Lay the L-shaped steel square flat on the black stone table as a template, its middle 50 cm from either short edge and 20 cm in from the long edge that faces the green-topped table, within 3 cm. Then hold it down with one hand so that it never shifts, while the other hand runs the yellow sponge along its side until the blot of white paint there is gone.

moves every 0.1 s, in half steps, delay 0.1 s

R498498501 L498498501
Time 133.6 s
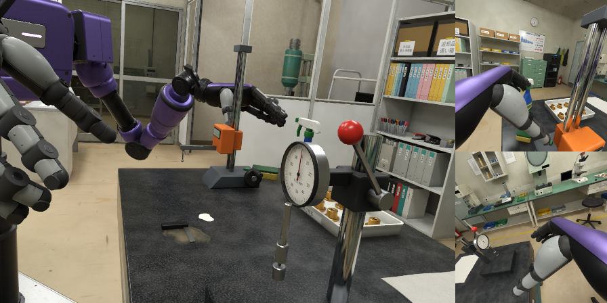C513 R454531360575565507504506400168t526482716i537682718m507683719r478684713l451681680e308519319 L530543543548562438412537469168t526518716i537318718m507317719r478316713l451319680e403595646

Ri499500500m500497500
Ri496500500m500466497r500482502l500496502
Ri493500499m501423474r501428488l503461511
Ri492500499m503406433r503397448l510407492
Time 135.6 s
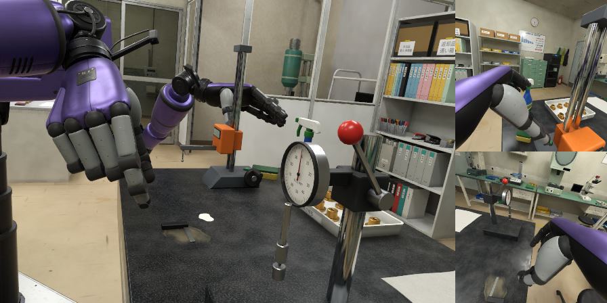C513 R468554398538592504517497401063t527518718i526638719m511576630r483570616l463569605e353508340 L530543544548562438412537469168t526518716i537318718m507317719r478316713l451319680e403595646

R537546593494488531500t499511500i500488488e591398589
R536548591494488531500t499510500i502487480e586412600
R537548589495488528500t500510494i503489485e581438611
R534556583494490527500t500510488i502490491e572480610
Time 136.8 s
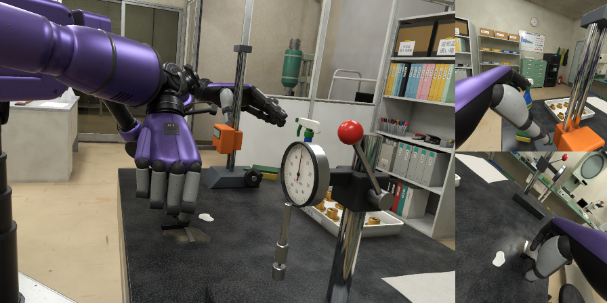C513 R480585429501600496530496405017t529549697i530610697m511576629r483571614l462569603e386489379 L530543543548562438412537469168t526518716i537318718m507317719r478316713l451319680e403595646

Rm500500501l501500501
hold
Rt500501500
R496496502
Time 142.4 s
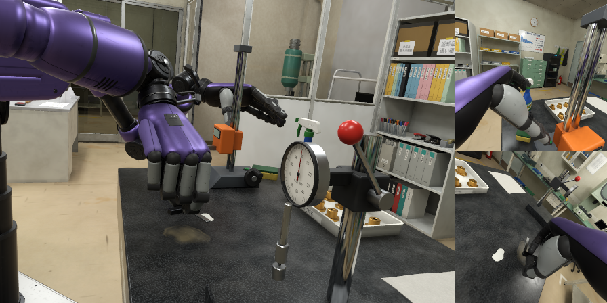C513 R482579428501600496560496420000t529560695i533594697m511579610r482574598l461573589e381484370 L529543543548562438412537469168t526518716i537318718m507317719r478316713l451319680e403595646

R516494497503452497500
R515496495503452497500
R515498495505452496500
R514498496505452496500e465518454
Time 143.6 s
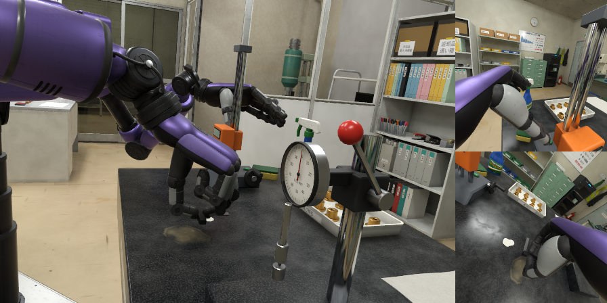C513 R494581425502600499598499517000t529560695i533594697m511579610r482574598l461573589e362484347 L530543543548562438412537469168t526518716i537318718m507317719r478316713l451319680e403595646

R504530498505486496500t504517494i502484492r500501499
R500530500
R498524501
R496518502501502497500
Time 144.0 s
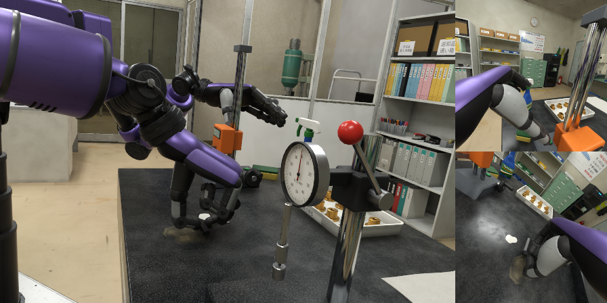C513 R496588425502600501596497527000t529560696i532594698m511579610r482575598l461573589e362488346 L530544543548562438412537469168t526518716i537318718m507317719r478316713l451319680e403595646

R498512501
hold
hold
hold
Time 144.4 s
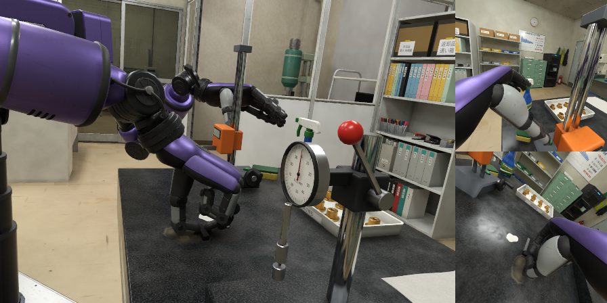C513 R496590425503600501596497526000t529560696i532594698m511579610r482575598l461573589e362491346 L529543543548562438412537469168t526518716i537318718m507317719r478316713l451319680e403595646

R496500502t503515494i503485492
Rt501507498i501493497
Rt500499500i500501500l500500501
Rt500498500i500502500l500500501
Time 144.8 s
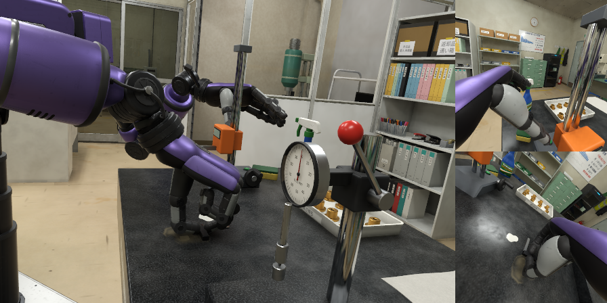C513 R496590425503600501596496526001t529560696i532595698m511579610r482575598l461573589e362491346 L529543543548562438412537469168t526518716i537318718m507317719r478316713l451319680e403595646

Rt500497500i499503500l501500500
Rt500496500i499503500l501500500
Rt500491500i498513500m500499503r500499503l501499503
Rt501493500i498516500m500498512r500496511l502495506
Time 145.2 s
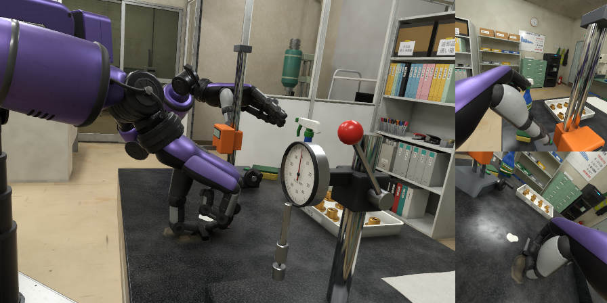C513 R496590425503600501596496526006t529556696i531598698m511579610r482575598l461573589e362491346 L529543543548562438412537469168t526518716i537318718m507317719r478316713l451319680e403595646

Rt501498500i498516500m500499510r500499508l501498506
Rt500496502i500503499m499499516r500497513l502497512
Rt500503501i502490497m500500506r500499505l501500506
Rt500509498i503481494m500500498r500500499l501501500
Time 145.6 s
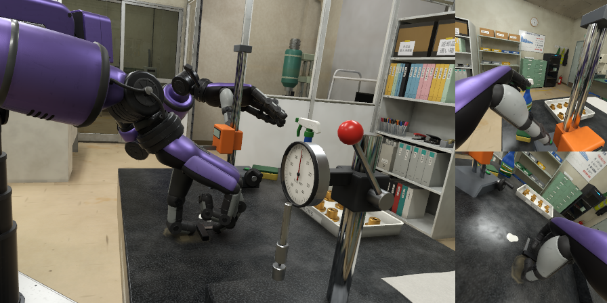C513 R496590425503600502596496526018t529550696i530613697m511576625r483571611l462569600e362491346 L529543543548562438412537469168t526518716i537318718m507317719r478316713l451319680e403595646

Rt501512495i503484495m500500494r500500495l501501496
Rt500501499i498507503m500500504r500500504l500500503
Rm500500504r500498506l500499503
Rt499494503i497513505m500500504l500500503
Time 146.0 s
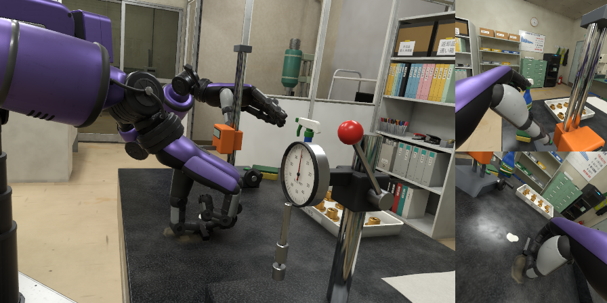C513 R496590425503600501596497526006t530558694i531603695m511576625r483571612l462569601e362491346 L529543543548562438412537469168t526518716i537318718m507317719r478316713l451319680e403595646

Rt500498501i500503501m499500504r500500502l501499502
Ri500501500
Rl501499502 Li499500500m500504500
Ri499500500 Li496500500m500534495r500523502l501506503
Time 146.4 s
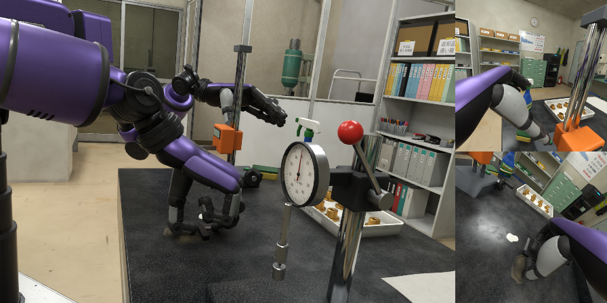C513 R496590425503600501596496526013t529554696i530611698m511576629r483570615l463568603e362491346 L529543543548562438412537469168t526518716i537318718m507317719r478316713l451319680e403595646

Li493500499m501583469r500568488l504547512
Li491500499m503595428r503605443l511597488
Ri500499500 Lm504565421r505586413l512603438
Lm503523446r503540421l507558416
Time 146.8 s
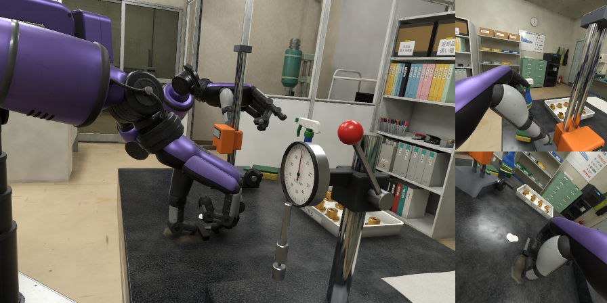C513 R496590425503600501596496526013t529554696i530611698m511576630r483570615l463568604e362491346 L529543543547563438412536469127t526519716i528318717m509414666r480411678l459398682e403595646

Lr502506460l503515444
Ri500498500 Lm500501494r500499488l500497478
Lm500500498r500500497l500498494
R496494502t499493500i499506500 L497498503504504498500t500494501i500514502r500499497l500499495
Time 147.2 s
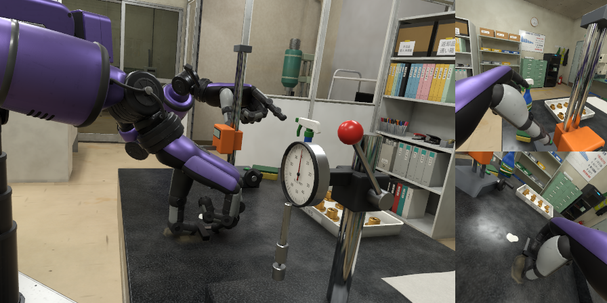C513 R496590425503600501596496526013t529554696i530611698m511576630r483570615l463568604e362491346 L529543543548562438412537469122t526519716i527318717m511424631r483430618l463433608e403595646

R496480502t499492500i498508500 L497500508511512495500t500488501i500519502
R496464502i499507500e511492510 L496500515519522494500t500487501i500516501
R496450502e508480509 L494500520525530491500t500487500i500512500
R496450502 L493500523528534490500t500487500i500512500
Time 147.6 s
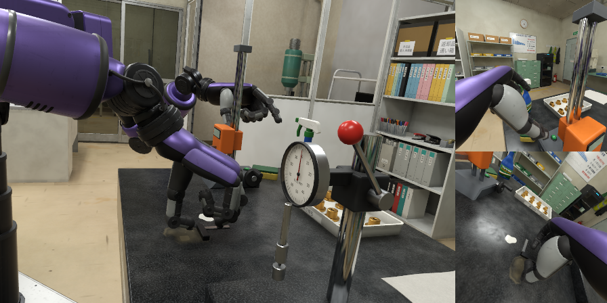C513 R496585425504600501596496526024t528547696i529618698m511576630r483570615l463568604e361489345 L529544545543568440411542484099t527506718i527337719m511424630r483430616l462432604e404589655

R495458498499498498500 L491502524528536490500t500487500i500513500
R489474490502496495500 L491502524528536490500t500487500i500512500
R480482480505492491500 L493504525530534489500t500487500i500512500e525412568
R472490471508488488500 L493502523529534487500t500488500i500512500e527430541
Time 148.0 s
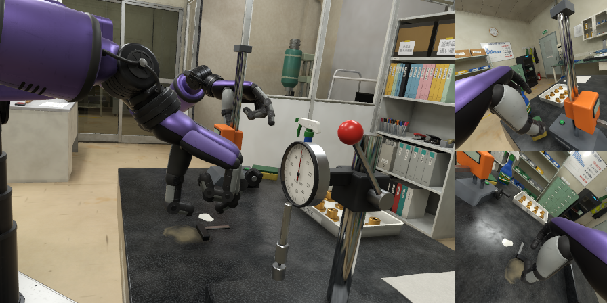C513 R495577424507600502596493528025t528546696i529618698m510576630r483570615l463568604e358484343 L527547549533578447415549520075t527489718i527353719m511424630r483429616l462432604e407568679

R469498464509486485500 L489500520527536488500t500489500i500505500e530422539
R465502461510484483500 L490502522528534490500t500489500i500505500e536402541
R463506460512482484500 L491504524530534489500t500495500i500507500m500500499r500500499l501500499e538396536
R464504457512482484500 L492504521530534489500t500501500i500501500m499500500r500501500l501500500e541404524
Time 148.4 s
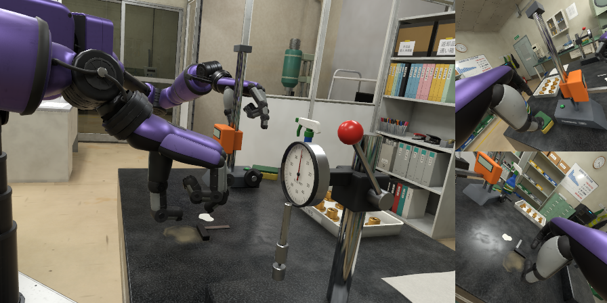C513 R489576416519598508590479539025t528546696i529618698m510576630r483570615l463568604e345489332 L525548554527587459430547553056t527475718i527362719m511424630r483430616l462432604e410548692

R467506460511484486500 L495508518529534492500t500499500i500502500m499500500r500500501e549418507
R472506466510488487500 L504512514527532492500t500497500i500498500m500500501r500500501e553450487
R478504475508492492500 L512514508523528492500m501500500e555500465
R481502482507494495500 L513514501518524492500e556544443
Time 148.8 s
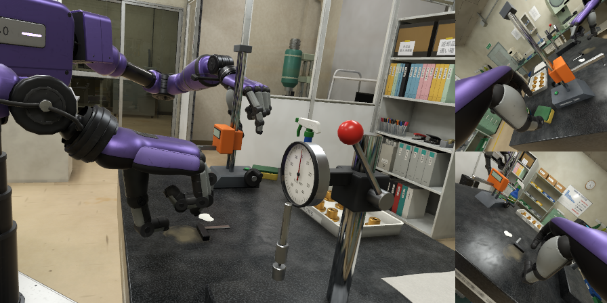C513 R484576409530594517581465547025t528546696i529618698m510576630r483570615l463568604e330496324 L526552557525593474450535579053t527473718i527365719m510424630r483430616l463432604e417529696

R485502485505494496500 L515516494518524490500e557570427
R485502485504494494500 L519520489519526489500e564578413
R484504483504494494500 L522526486524528490500e571576399
R486504484505494496500 L530532478526530491500e578562389
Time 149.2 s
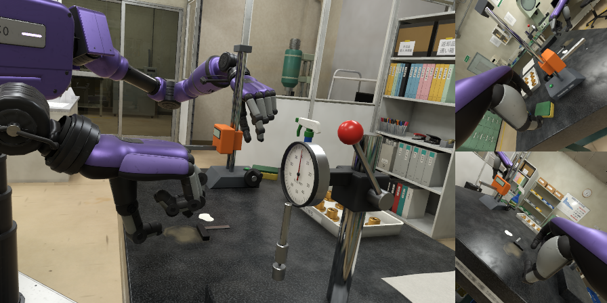C513 R481577405535591522577459550025t528546696i529618698m510576630r483570615l463568604e323501321 L530556556527595485470523593052t527472718i527364719m511424630r483430616l463432604e428537685

R490500487505494496500 L536536473528530490500e576536394
R493500494 L539540465520522491500
L539540463510510493500
L528540475502502495500
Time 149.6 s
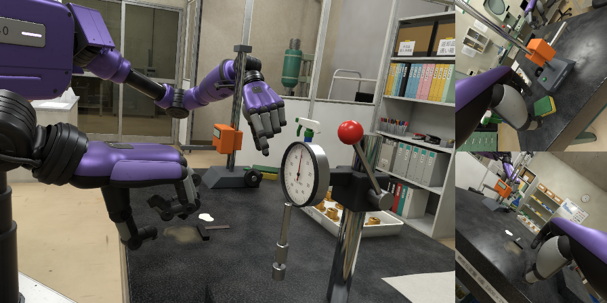C513 R479577403537590525574456551025t528546696i529618698m510576630r483570615l463568604e318508320 L539565550529596496491506599052t527472718i527364719m511424630r483430616l463432604e441544666

L515534485
L505518496
hold
R496498502
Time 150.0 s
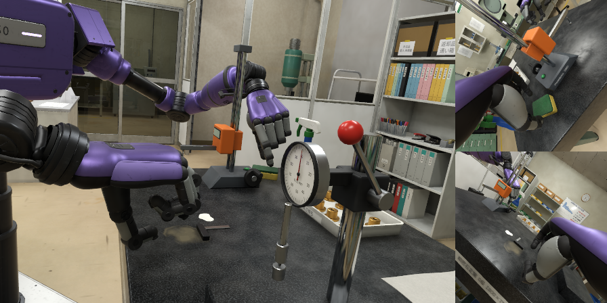C513 R479577403536590525574456551025t528546696i529618698m510576630r483570615l463568604e318508320 L543572546530595497492506599052t527472718i527364719m511424630r483430616l463432604e444547661

hold
hold
hold
hold
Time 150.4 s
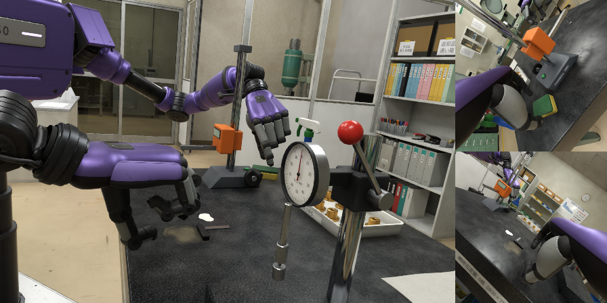C513 R479577403536590525574456551025t528546696i529618698m510576630r483570615l463568604e318508320 L542572547531595496491507599052t527472718i527364719m511424630r483430616l463432604e443548662

R497496503 L497496503
hold
hold
hold
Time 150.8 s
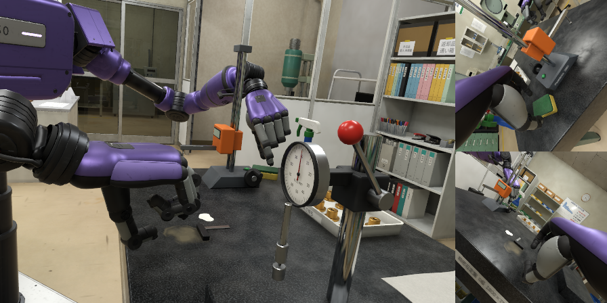C513 R479577403536590525574456551025t528546696i529618698m510576630r483570615l463568604e318508320 L542571547531595496491507599052t527472718i527364719m511424630r483430616l463432604e443548662

Rt501500500
Rt522511504i499512507m500499508r500499502 L496498502
Rt563542497i499559510m498516553r499500529l500499507
Rt581575476i509606490m495590589r493547585l494513551
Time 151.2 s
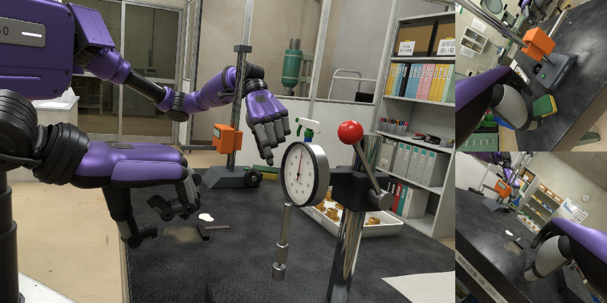C513 R479577403536590525574456551023t542551699i528626703m510575636r483570617l463568604e318508320 L542571547531595496491507599052t527472718i527364719m511424630r483430616l463432604e443548662

Rt562597448i515607469m497669554r487638581l478573577
Rt510596435i514562470m499665497r488671526l460631544
Rt484565451i510521484m502595464r494631470l472624498
Rt483529476i506511489r500539479l488561480
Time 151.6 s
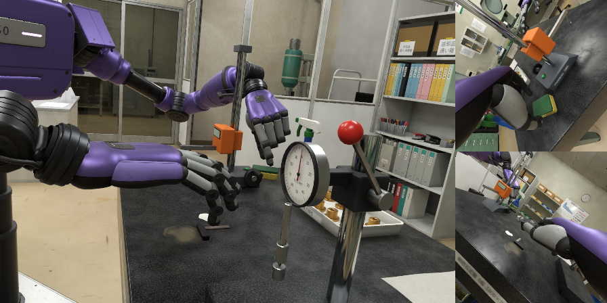C513 R479577403536590526574455551053t616665640i542741679m507748698r470722697l431669680e318509320 L542571547531595496491507599052t527472718i527364719m511424630r483430616l463432604e443548662

Rt494502501i505502499m500496502r501503497l499514489 L498498501
Rt495484520i504484515m500414535r502457526l500489508
Rt483472531i503457534m501331499r508367514l514427521
Rt465465529i502453532m502332427r512331446l531370483
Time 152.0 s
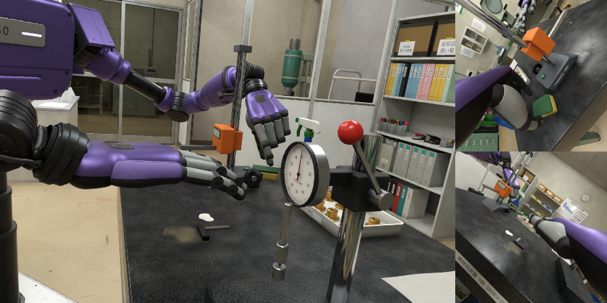C513 R479577403536590525574456551024t599671642i549736685m507707717r471716699l428695666e318508320 L542571547531595496491507599052t527472718i527364719m511424630r483430616l463432604e443548662

Rt464472520i501467519m502403399r510377401l532383429
Rt473487506i500483508m501477434r504461410l527446416
Rt488495500l509493455
Rt497497501m500501489l498501486
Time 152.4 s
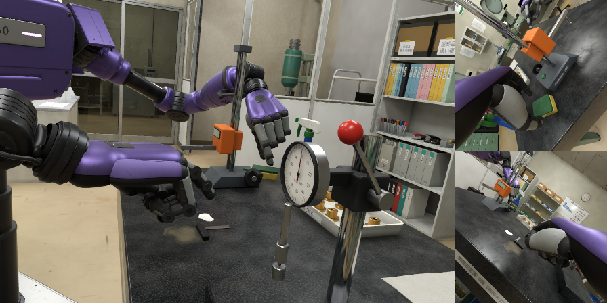C513 R479577403536590525574456551000t559640666i550693712m510569621r483564609l462565603e318507320 L542571547531595496491507599052t527472718i527364719m511424630r483430616l463432604e443548662

R499502503t500497500m500502491r500501497 L499500503
R496518502r500501498l500500497 L498508501
R497536503t499499499l501501498 L498518501
R497548503r500500499e520548515 L498526501
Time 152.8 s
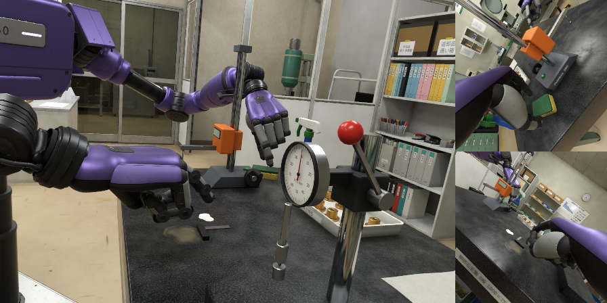C513 R479580403536590525574456551000t557637665i550692713m510570612r483566603l461565597e318509320 L542573547531595496491507599052t527472718i527364719m511424630r483430616l463432604e443548662

R497548503e517546514 L498528501
R497538503e515546515 L496524502
R497530503e518542516 L496518502
R496524502e517534514 L499514503
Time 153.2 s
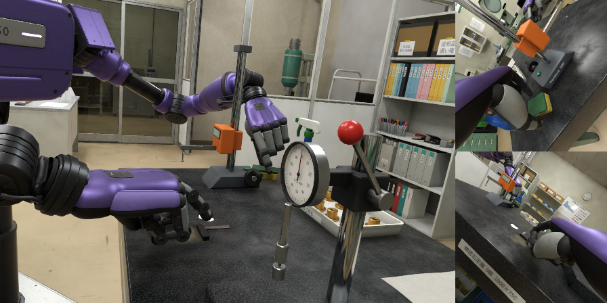C513 R479590403536590525574456551000t557637665i550692713m510570612r483566603l461566596e318515321 L542579546531595496491507599052t527472718i527364719m511424630r483430616l463432604e441550662

R496522502e515532513 L499514503
R498516501e517532514 L498508501
R498512501e519526513
R497510503e516526512
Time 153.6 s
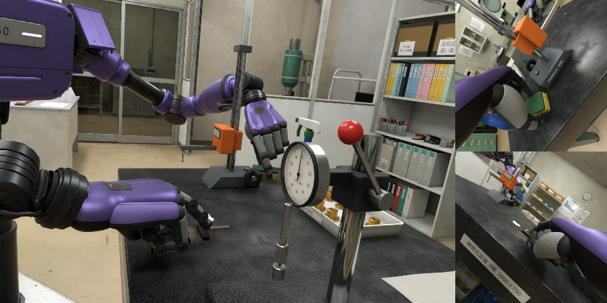C513 R479595403536590525574456551000t557637665i550692713m510570612r483566603l461566596e319518322 L542581546531595496491507599052t527472718i527364719m511424630r483430616l463432604e440551663

R497508503e516526512
Re516522512
hold
hold
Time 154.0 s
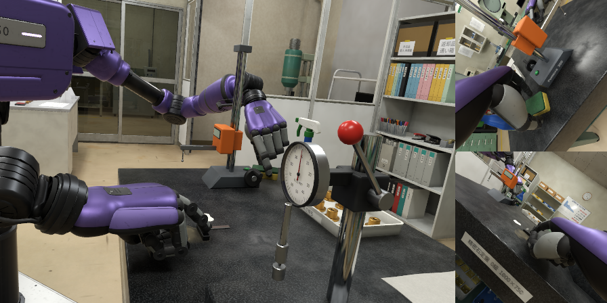C513 R479596403536590525574456551000t557637665i550693712m510570612r483566603l461566596e318520322 L542581546531595496491507599052t527472718i527364719m511424630r483430616l463432604e440551663

hold
Ri501499500 Lt500496500i500504500
R498498501 Lt500489500i500512500
Lt500489500
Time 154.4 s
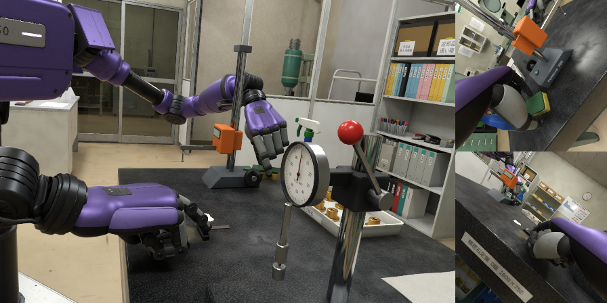C513 R479596403536590525574456551000t557637665i550693712m510570612r483566603l461566596e318520322 L542581546531595496491507599049t527470718i527366719m511424630r483430616l463432604e440551663

Lt500489500i500512500
Lt499491500i499505500
Lt500497500i500505500
Lt500495500i500505500
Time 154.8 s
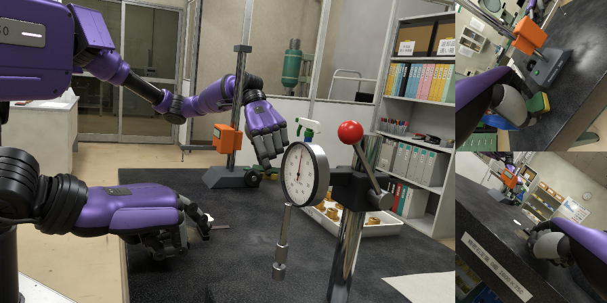C513 R479596403536590525574456551000t557637665i551693712m510570612r483566603l461566596e318520322 L542581546531595496491507599032t526459718i526377720m511424630r483430616l463432604e440551663

Ri500498501 Lt500495499i500507499m500500499r500500499l500500499
Lt501490498i501511498m500500495r500500495l501499496
Ri499498501 Lt501487497i501514497m500501494l501499495
Lm500500494r500500495l502499495
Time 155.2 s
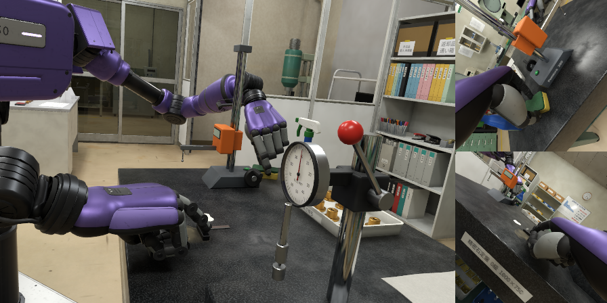C513 R479596403536590525574456551000t557637665i551693712m510570612r483566603l461566596e318520322 L542581546531595496491507599026t527455717i527382719m511424626r483430613l463431602e440551663

Lm500500494r500500495l501499496
Lt500493499m500500494r500499495l501499496
Lt500495500i501504499m500500495r500499495l500499496
Ri500498501 Lt500497500i500502500m500500495r499499495l500499496
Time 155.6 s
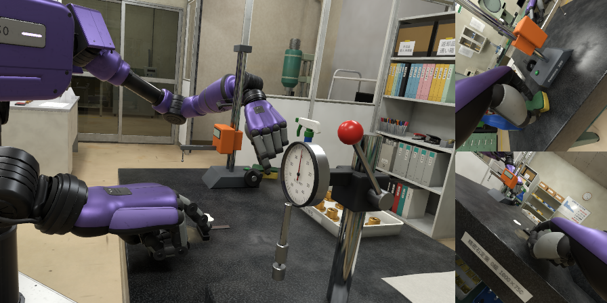C513 R479596403536590525574456551000t557637665i550693712m510570612r483566603l461566596e318520322 L542581546531595496491507599019t527451716i527386718m512424619r483429607l463430596e440551663

Lt500499500i500501500m500499495r499499495l500499496
R498504501 Lt500499500i500501500m500498498r499498498l500499498
R498508501 Lt500499500i500502500m499499502r500498501l500500501
R497512503 Lt500499500i500502500m499500505r500499504l501501504
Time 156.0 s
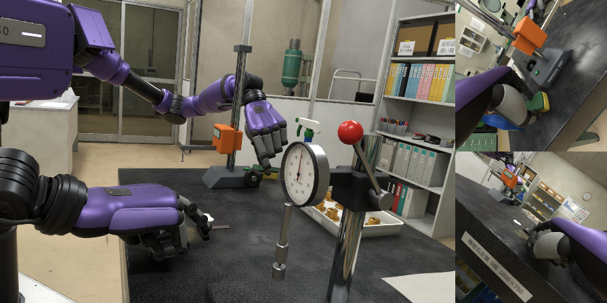C513 R479597403537590525574455551000t557637665i551693712m510570612r483566603l461566596e318520322 L542581546531595496491507599024t526453717i527383719m512423614r483428602l462429592e440551663

R497512503 Lm499501507r500500505l501502505
R497512503i500496501 Lm500501506r500501505l501501505
L499500503m500500506r500501504l501501504
R499510503i500495502 Lt500498500i500503500r500501503
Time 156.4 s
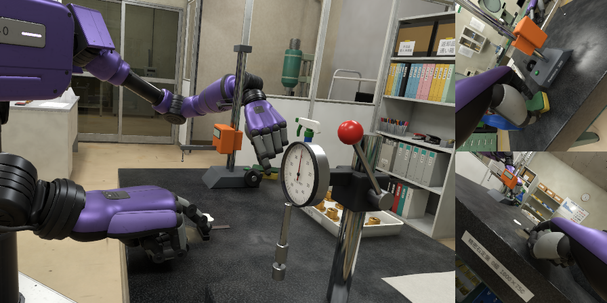C513 R479597403538589526573454550000t557637665i550694711m510570612r483566603l461566596e317522323 L542581546531595496491507599025t526455718i526382720m511424621r483428608l463430598e440551663

R498510501 Lm500499504r500500503l501501502
Ri499494502 Li500503499
Ri499494502 Li500504499r500500502l500500501
R499510503i499493503 Lm500500502l500500501
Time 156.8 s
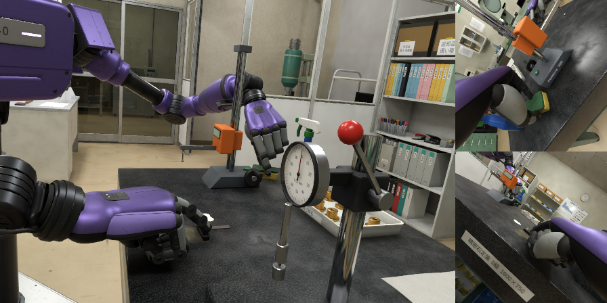C513 R479598403538589527573453550000t557637665i551694711m510570612r483566603l461566596e317523323 L542581547531595496491507599027t526456718i526381720m511424625r483429612l463431601e440551663

hold
Ri499493503 L496494502
R497512503i499492503 L493470510500504500500
R497514503 L485442520500510500500
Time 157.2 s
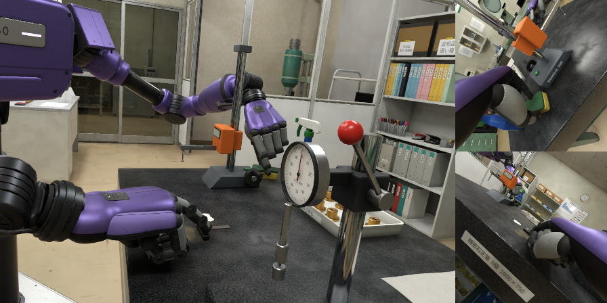C513 R479598403538588527573453550000t557637665i551694712m510570612r483566603l461566596e317524323 L542580547531595496492507599027t526456718i526381720m511424627r483429613l463431602e440551663

L467424539500526500500
L446426552500540500500
Ri500491503 L432434558499546503500
L420442551501544506500
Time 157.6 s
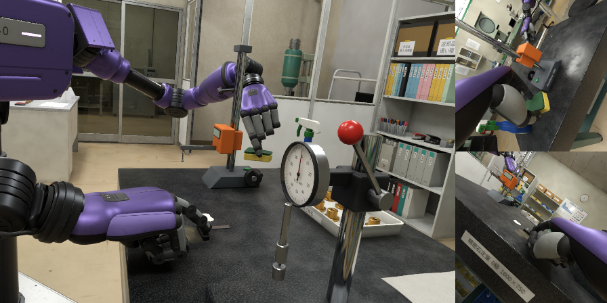C513 R479598404539588527573453550000t557637665i550694712m510570612r483566603l461566596e317525323 L533565555532594488515507599027t526456718i526381720m511424627r483429613l463431602e439544669

R498514501 L407448521503530507500r500500501
L396456493505516507500
Ri499491503 L390460474
L390460468503502507500
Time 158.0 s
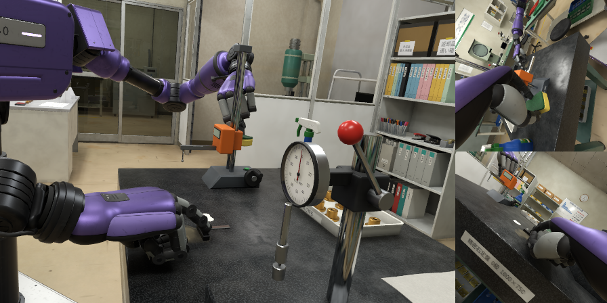C513 R479598404539588528573453550000t557637665i551693712m510570612r483566603l461566596e317525323 L512554557530594482534507594027t526456718i526381720m511424627r483429613l463431602e435539677

R496514502 L391460465l500500501
Ri499490503 L390460463
L388460464498504505500
Ri499490504 L390460463
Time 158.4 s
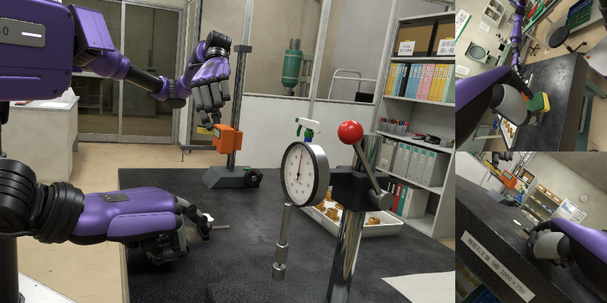C513 R479598404539588528573453550000t557637665i551693712m510570612r483566603l461566596e317525323 L488546549529594485534505594027t526456718i526381720m511424627r483429614l462431603e434535681

Ri499489504 L397460454498498505500l501500500
L405464439496490506500
R498516501 L436474419495478504500e562526418
L468486403495468502500
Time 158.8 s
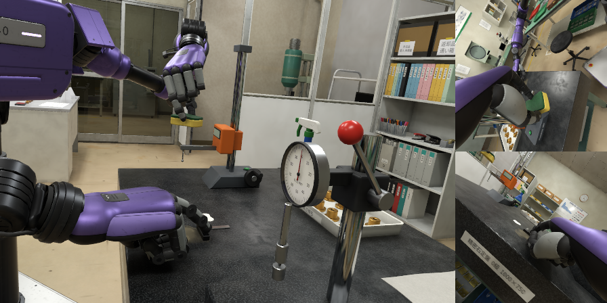C513 R479598404539588527573453549000t557637665i551693712m510570612r483566603l461566596e317525323 L467538537529595488527504596027t526456718i526381720m511424627r483429614l463431603e438533678

L487492392495462502500
Ri498489504 L495494389495460502500
L497492388491460500500
L500494391492460497500e555526347
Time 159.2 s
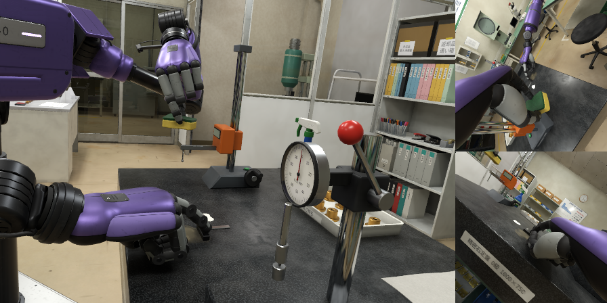C513 R479598404539588527573452549000t557637665i551693712m510570612r483566603l461566596e317525323 L466538515530595498495503600027t526456718i526381720m511424627r483429614l463431603e456535651

L501496393494460496500
R496516500i499488504 L503502392494458496500
L506508395496456495500
L514518408498456495500e522478386
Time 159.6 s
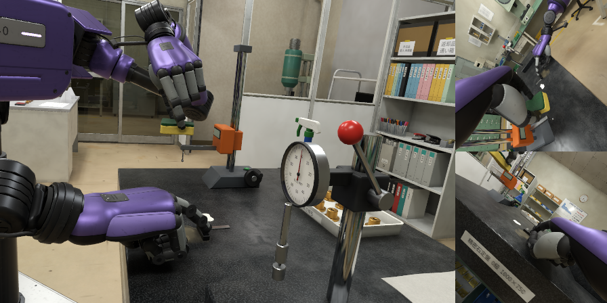C513 R479598404539588527573452550000t557637665i550693712m510570612r483566603l461566596e316525323 L467538493529596507461505592027t526456718i526381720m511424627r483429614l463431603e468536615

L523530422498454495500e522452420
Ri498487505 L532540434495454493500e516446438
L537546440496454495500e513454444
L539546444496454495500e509452441
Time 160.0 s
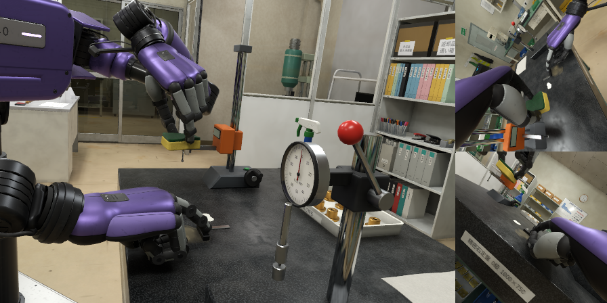C513 R479598404539588527573452549000t557637665i550693712m510570612r483566603l461566596e317525323 L473546478525595519430504571027t526456718i526381720m511424627r483429614l463431603e473527592

L539546446496452495500e504456435
L539546446496452495500e500454430
L541548445497454497500e499438428
Ri499486504 L542548447498452496500e496426421
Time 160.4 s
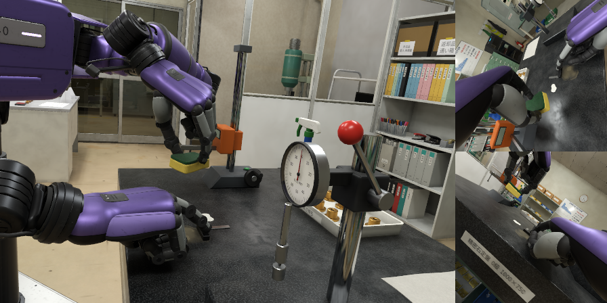C513 R479598404539588528573452549000t557637665i550693712m510570612r483566603l461566596e316525323 L482557466517595527408505540027t526455718i526381720m511424627r483429614l463431603e474515575

L542546451496452495500e488436418
L542544451496452495500e478450411
L541544454495454493500e471466410
L536552458495460493500e469480420
